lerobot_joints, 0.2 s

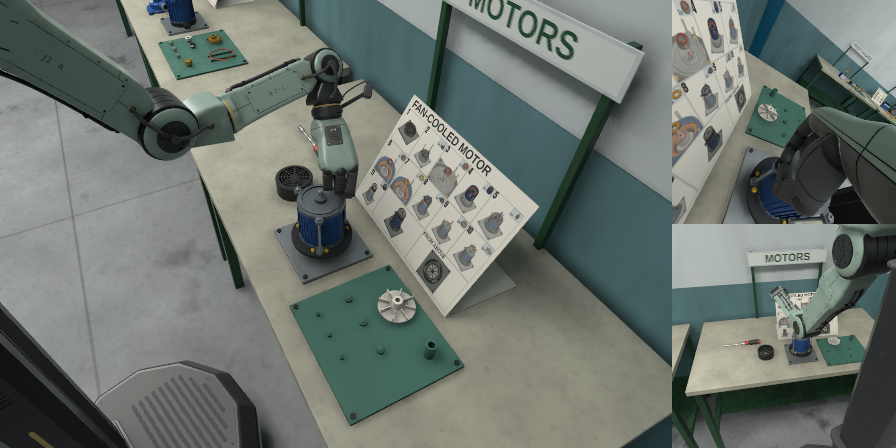R joints 3 28 66 -34 -109 111, 600 -149 143, 1 0 -100, -52 -86 0, 0, tips 22 43 129, 25 66 131, 8 53 77, -13 51 68. Torso joints 840. Base. Camera 77 -704 835, 46 51 -72, 74 -67 0
{"j1.pos": 3.4, "j2.pos": 28.0, "j3.pos": 66.1, "j4.pos": -34.4, "j5.pos": -109.4, "j6.pos": 110.6, "grip.pos": 0, "thumb_x.pos": 21.8, "thumb_y.pos": 43.4, "thumb_z.pos": 128.7, "index_x.pos": 24.6, "index_y.pos": 66.4, "index_z.pos": 131.1, "middle_x.pos": 8.0, "middle_y.pos": 53.4, "middle_z.pos": 77.0, "ring_x.pos": -13.4, "ring_y.pos": 50.9, "ring_z.pos": 68.1, "t1.pos": 839.8, "forward.pos": 0.0, "left.pos": 0.0, "turn_left.pos": 0.0}

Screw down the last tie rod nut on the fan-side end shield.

{"j1.pos": 5.3, "j2.pos": 35.7, "j3.pos": 52.7, "j4.pos": -27.6, "j5.pos": -113.8, "j6.pos": 129.4, "grip.pos": 0, "thumb_x.pos": 23.1, "thumb_y.pos": 54.3, "thumb_z.pos": 123.8, "index_x.pos": 26.6, "index_y.pos": 55.4, "index_z.pos": 124.8, "middle_x.pos": 8.0, "middle_y.pos": 53.2, "middle_z.pos": 77.2, "ring_x.pos": -13.4, "ring_y.pos": 51.0, "ring_z.pos": 68.0, "t1.pos": 839.7, "forward.pos": 0.0, "left.pos": 0.0, "turn_left.pos": 0.0}
